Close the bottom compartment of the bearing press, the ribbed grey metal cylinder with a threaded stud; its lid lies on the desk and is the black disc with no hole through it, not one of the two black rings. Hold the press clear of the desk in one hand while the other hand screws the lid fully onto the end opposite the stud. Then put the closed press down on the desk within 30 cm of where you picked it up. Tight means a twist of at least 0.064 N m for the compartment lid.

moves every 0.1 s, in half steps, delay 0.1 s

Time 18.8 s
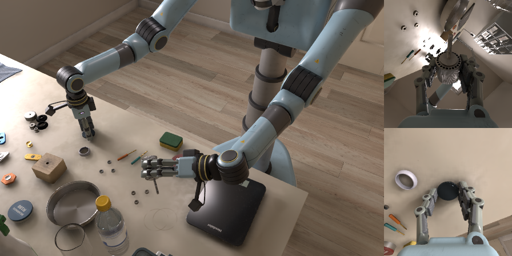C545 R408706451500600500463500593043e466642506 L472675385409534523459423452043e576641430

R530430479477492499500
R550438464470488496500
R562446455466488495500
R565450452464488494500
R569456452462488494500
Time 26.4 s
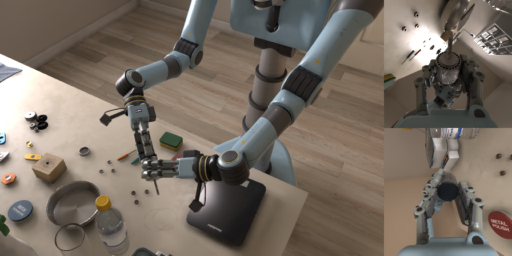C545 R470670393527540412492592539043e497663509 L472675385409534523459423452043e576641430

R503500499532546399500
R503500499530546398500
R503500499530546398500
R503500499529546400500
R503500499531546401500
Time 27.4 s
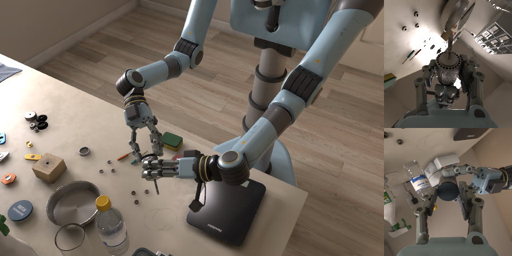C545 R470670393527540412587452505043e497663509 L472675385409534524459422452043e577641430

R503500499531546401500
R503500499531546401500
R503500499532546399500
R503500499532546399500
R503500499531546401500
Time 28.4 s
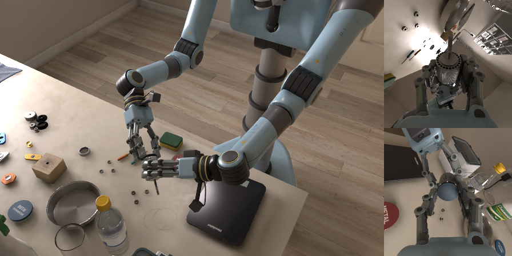C545 R470670393527540412422456456043e497663509 L472675385409534523459423452043e576641430

R501498504531546401500
R501498504531546401500
R501498504529544400500
R499498504524534422500
R499498504511516461500
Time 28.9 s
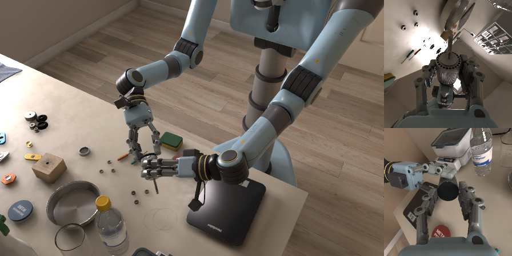C545 R470670393527540412412547494043e497663509 L472675385409534524459422452043e576641430

R501498503503504491500
R501498503
hold
R499498502500500500510
R499498504500500500509
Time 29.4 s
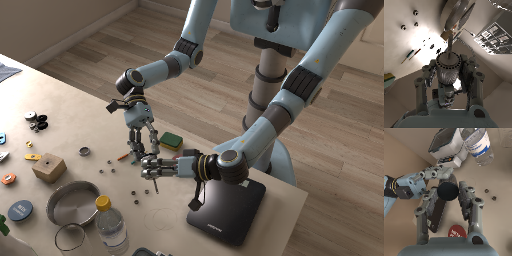C545 R470669393527540412421561504043e497663509 L472675385409534524459423452043e576641430

hold
hold
R502498501493490521500
R502500501481474557500
R502500501474462582500
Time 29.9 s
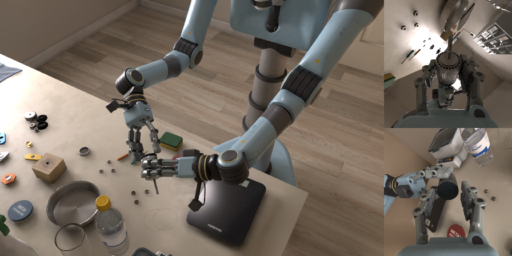C545 R470669394527540412418557501052e497663510 L472675385409534523459422452043e576641430

R500500500471460592500
R500498500471458593500
R502498501471458593500
R502498501471458592500
R502498501471458592500
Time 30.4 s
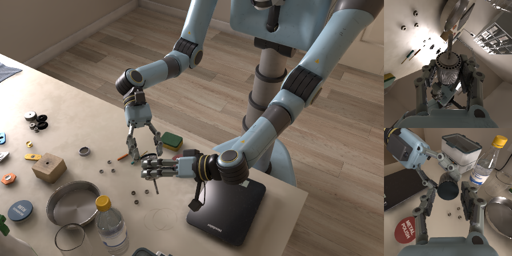C545 R470669394527539412410477462052e497663510 L472675385409534523459422452043e576641430

R500500500472460594500
R500500500472460594500
R502498501471458592500
R502498501471458592500
R500500500471458593500
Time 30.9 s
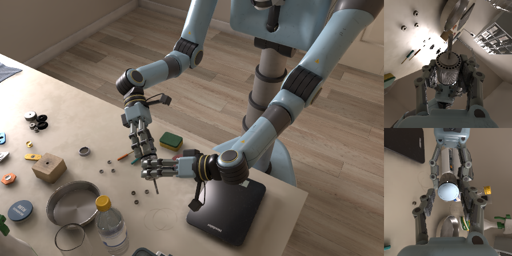C545 R470669394527540412479414454052e497663509 L472675385409534523459422452043e576641430

R500500500471458593500
R499498502471458592500
R501498503473460592500
R502498501472460594500
R503498499471458593500
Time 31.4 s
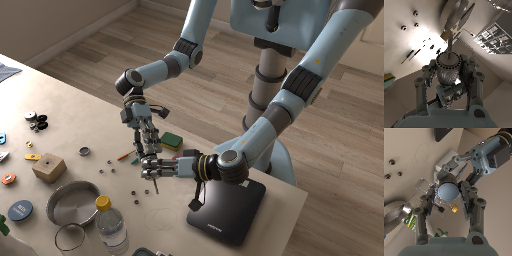C545 R470670394527540412565426487052e497663509 L472675385409534523459423452043e576641430

R500500500471458592500
R500500500471458592500
R500498500471458593500
R502498501471460593500
R502498501471460593500
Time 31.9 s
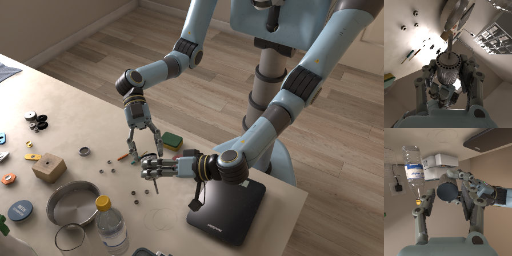C545 R470670393527540412595503531052e497663509 L472675385409534523459422452043e576641430

R502498501471458592500
R500498500471458592500
R499500502471460593500
R500500500471460593500
R502498501472458594500
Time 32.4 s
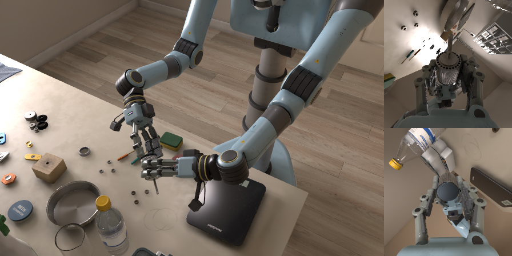C545 R470670393527539412541578547052e497663509 L472675385409534523459423452043e576641430

R502498501473458592500
R502498501471458592500
R502500501478468573500
R500498500488484536500
hold
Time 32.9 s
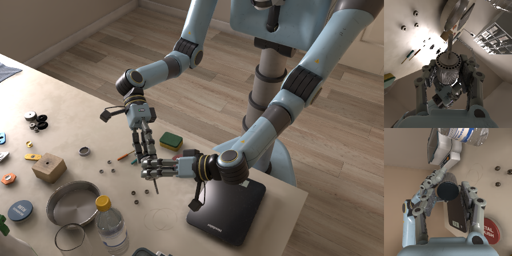C545 R470670393527540412456586526052e497663509 L472675385409534523459422452043e576641430

hold
R501500503500500500479
hold
hold
hold
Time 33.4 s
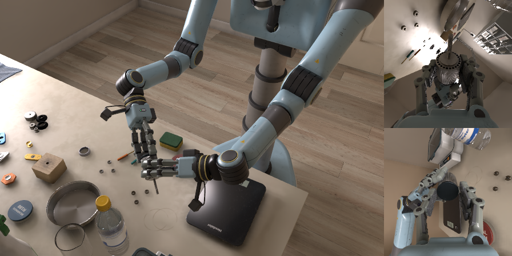C545 R470670393527540412452585523044e497663509 L472675385409534523459423452043e576641430

hold
hold
R500498500507510479500
R500498500519528439500
R500498500528540410500
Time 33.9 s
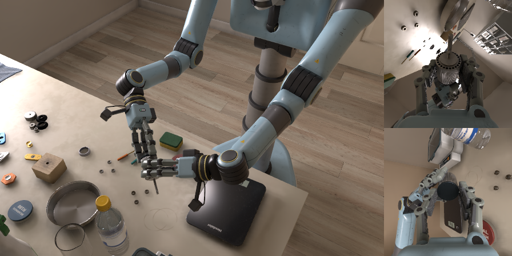C545 R470670393527540412454585524043e497663509 L472675385409534523459423452043e576641430

R500500500531544403500
R500500500531544403500
R501500503531544401500
R501500503531546401500
R500500500531544401500
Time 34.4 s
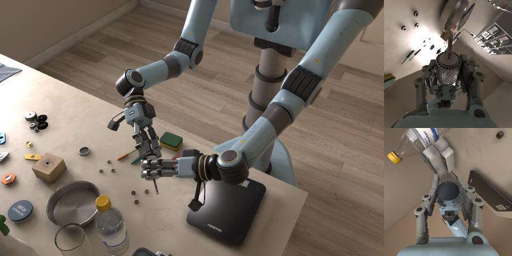C545 R470670393527539412549573548043e497663509 L472675385409534523459423452043e576641430

R500500500531544401500
R500500500531544401500
R501500503531544401500
R501500503531544401500
R502500501531544401500
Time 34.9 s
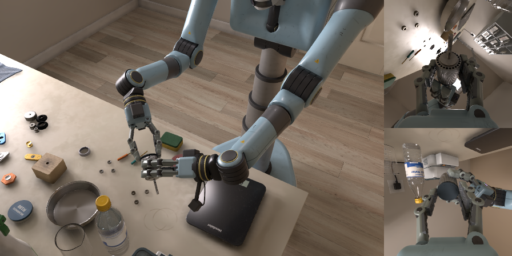C545 R470669393527539412596488524043e497663509 L472675385409534524459422452043e576641430

R502500501531544401500
R504500501531544401500
R503500503531544401500
R504500501529544400500
R502500501529544400500
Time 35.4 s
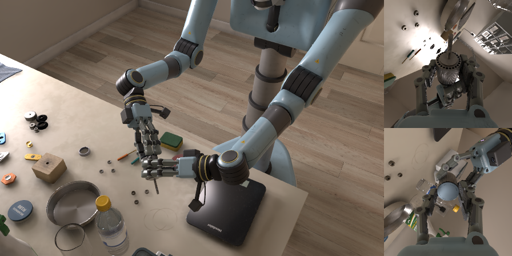C545 R470670393527540412548416476043e497663509 L472675385409534524459422452043e576641430

R502500501531544401500
R502500501531544401500
R504498501529544400500
R504498501529544400500
R502498501531544401500
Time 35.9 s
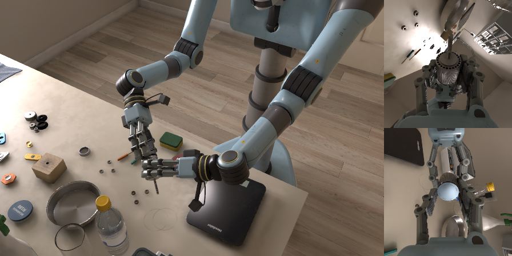C545 R470670393527540412452426452043e497663509 L472675385409534524459422452043e576641430

R502498501531544401500
R502498501529544400500
R502498501529544402500
R502498501531544403500
R502498501531544401500
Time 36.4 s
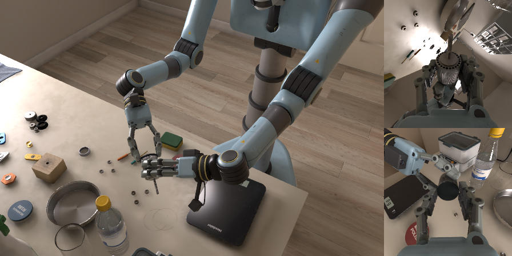C545 R470670393527540412404510475043e497663509 L472675385409534523459422452043e576641430

R502498501524534422500
R500498500511518461500
hold
hold
R500498500500500500510
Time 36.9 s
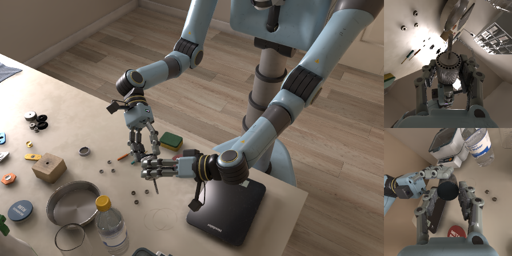C545 R470670393527540412421561503043e497663509 L472675385409534523459422452043e576641430

R502498501500500500509
hold
hold
R500500500497498508500
R499500502488482540500
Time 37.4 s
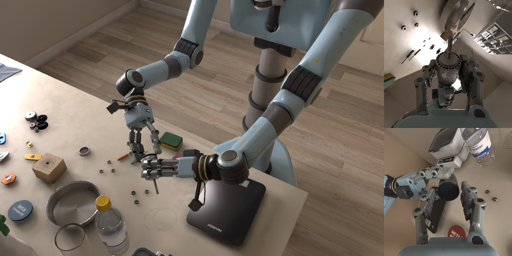C545 R470670393527540412421561503052e497663509 L472675385409534523459423452043e576641430

R499500502476464576500
R500498500470456595500
R502498501469456599500
R502498501469456599500
R501498503469456599500
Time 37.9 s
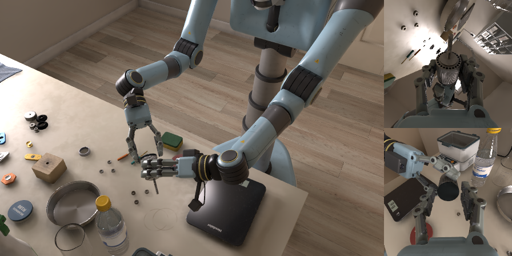C545 R470670393527540412405498470052e497663509 L472675385409534523459423452043e576641430

R499498502469456599500
R500500500471456600500
R500500500471456600500
R502498501469456599500
R501498503469456599500
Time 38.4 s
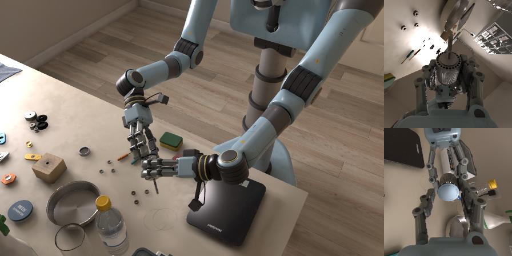C545 R470670393527540412464420453052e497663509 L472675385409534523459422452043e576641430

R499498502471456600500
R500498500471456600500
R500498500471456600500
R502500501469454597500
R502500501469454597500
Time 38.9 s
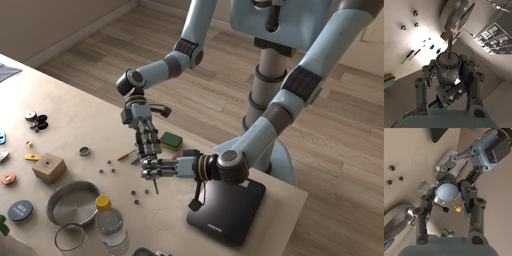C545 R470670393526540412559421482052e497663509 L472675385409534523459423452043e576641430

R499498502469456599500
R499498502469456599500
R500498500471456600500
R500498500469456599500
R502498501469456599500
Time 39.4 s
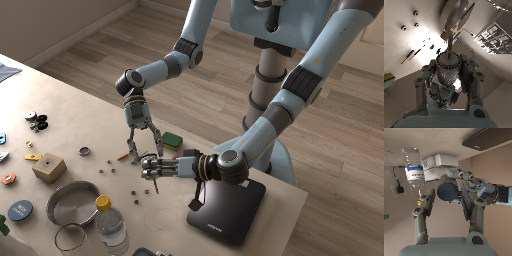C545 R470670393528540412596490526052e497663509 L472675385409534523459422452043e576641430

R501500503469456599500
R502498501469456599500
R500498500469456599500
R500498500469456599500
R499498502469456599500
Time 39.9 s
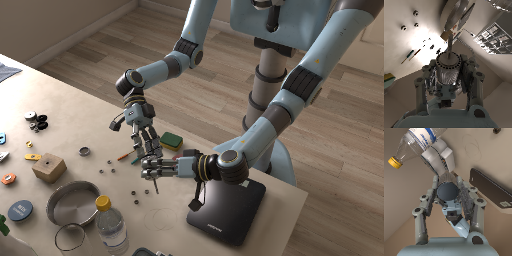C545 R470670393527540412538579548052e497663509 L472675385409534523459423452043e576641430

R499498502469456599500
R502498501471460592500
R502498501482474559500
hold
hold
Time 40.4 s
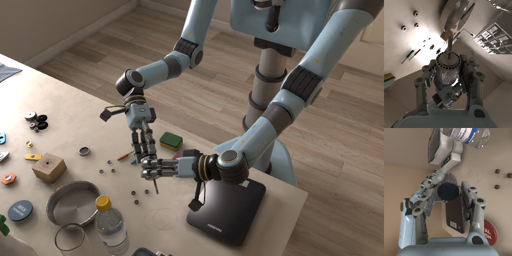C545 R470669393527539412457587526052e497663509 L472675385409534523459423452043e576641430

R500500500500500500479
hold
hold
hold
hold
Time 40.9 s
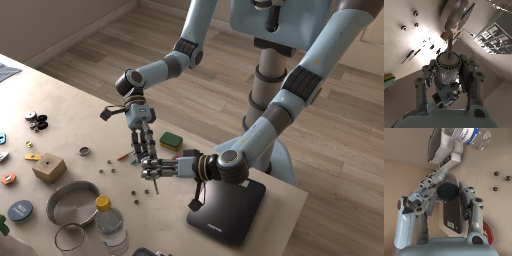C545 R470670393527540412453585524043e497663509 L472675385409534523459422452043e576641430

hold
R501498503503504492500
R501498503512518460500
R502498501524534424500
R500498500530542405500
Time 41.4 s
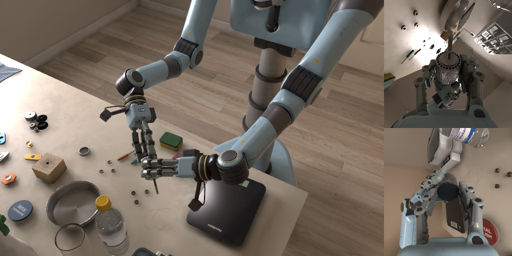C545 R470670393527540412465589529043e497663509 L472675385409534524459422452043e576641430

R500498500531544401500
R499500502529544400500
R501498503529544400500
R502498501531544401500
R502498501531544401500
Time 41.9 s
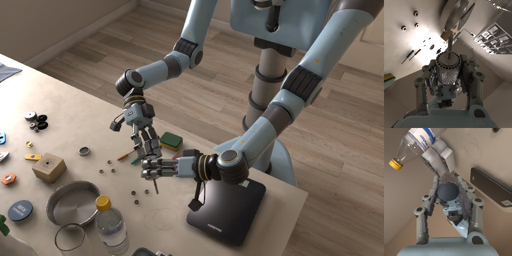C545 R470670393527539412558566548043e497663509 L472675385409534523459422452043e576641430

R502500501531544401500
R499498502531544401500
R499498502531544401500
R502498501531544403500
R502498501529544402500
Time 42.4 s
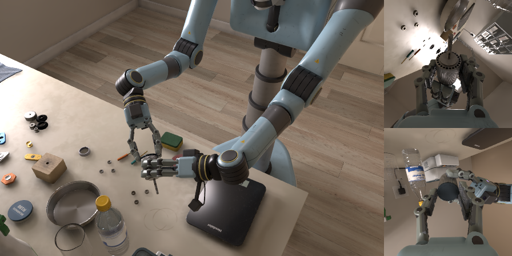C545 R470670393527540412596478520043e497663509 L472675385409534523459423452043e576641430

R502498501529544400500
R499498502531544401500
R499498502531544401500
R502498501531544401500
R502498501529546400500
